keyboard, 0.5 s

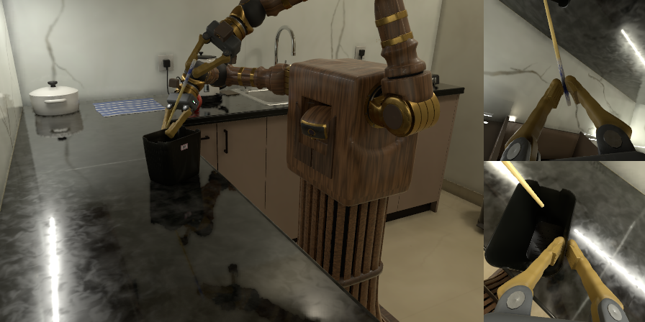R -210 325 1088, -36 71 -61, -82 7 57, 2. L -111 128 943, -65 58 -49, 76 56 -33, 6. Camera 1301, 0 35 93, 100 0 0

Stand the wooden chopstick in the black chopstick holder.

R> x2 L> d4 r1 w20 k10 e3 j4
